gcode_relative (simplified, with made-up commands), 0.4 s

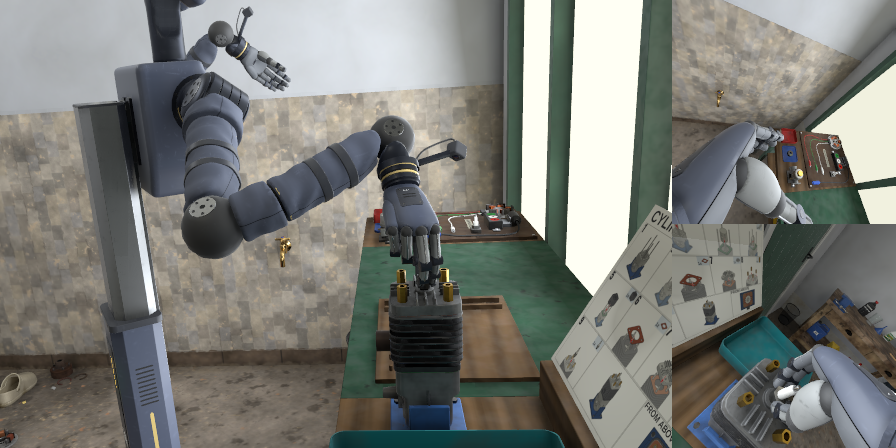R 229 -656 262, 1 -1 -100, -35 -94 0, 14, tips 14 32 124, 24 61 126, 6 60 125, -10 42 56, -22 42 51. L 479 371 555, 64 -54 -54, -44 -84 32, 96, tips 15 12 123, 21 -106 124, 4 -106 125, -13 -107 122, -28 -104 102. Base. Camera -273 -1347 576, 45 86 -26, 88 -48 -7

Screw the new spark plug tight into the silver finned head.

T1 G91 G1 X0.1 Y0.3 Z-0.1 A0.0 B0.0 C-2.2 S0.0
